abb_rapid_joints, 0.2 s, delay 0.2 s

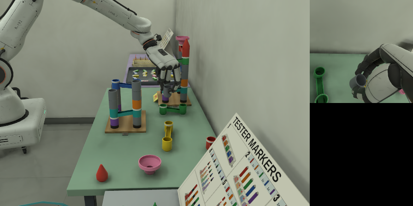R joints -16 30 90 -62 63 79, 724 66 168, 1 0 -100, 58 -81 0, 29, tips 22 39 176, 34 90 178, 8 90 178, -14 58 81, -30 58 73. Torso joints 528. Base. Camera 359 -988 556, 26 89 -38, 96 -28 0
MoveAbsJ [-15.8,30.4,90.1,-61.6,63.1,79.0], vmax, fine, tool0;
g_MoveTo 29.5;
Set_thumb [21.8,39.2,176.3];
Set_index [34.1,90.4,178.4];
Set_middle [8.4,89.5,178.0];
Set_ring [-13.8,58.3,81.3];
Set_little [-30.5,58.4,73.3];
Set_torso [528.3];
Set_base [0.0,0.0,0.0];

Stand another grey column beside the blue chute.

MoveAbsJ [-21.8,24.7,88.2,-62.8,82.4,77.6], vmax, fine, tool0;
g_MoveTo 14.8;
Set_thumb [22.8,54.1,172.5];
Set_index [32.8,82.1,176.1];
Set_middle [8.2,82.4,175.5];
Set_ring [-14.8,60.3,79.3];
Set_little [-30.5,59.4,72.3];
Set_base [-0.1,0.3,0.0];
